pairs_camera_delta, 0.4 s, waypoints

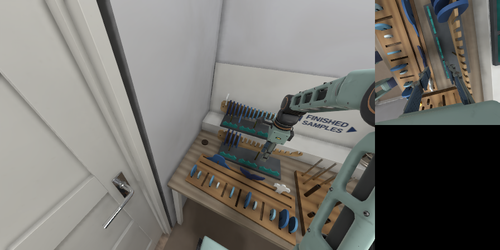R 383 141 648, 0 76 65, 49 -57 66, 47. Base. Camera 699, 0 -76 -64

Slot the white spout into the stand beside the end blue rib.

position x=+57 y=+92 z=-45 rotation rx=-0.2 ry=+1.5 rz=+1.3 grip=-23 | base forward=+0 left=+0 turn_left=+0.0
